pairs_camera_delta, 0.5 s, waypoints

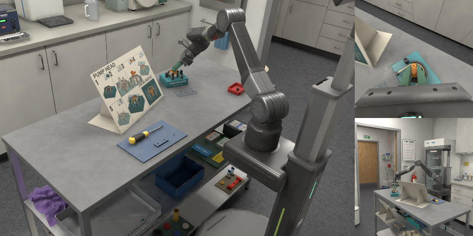R -18 -287 1924, -68 59 43, 6 -54 84, 15. Base. Camera 901, 6 -84 -54

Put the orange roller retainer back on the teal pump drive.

position x=+0 y=+1 z=+1 grip=+19 | base forward=+0 left=+0 turn_left=+0.0
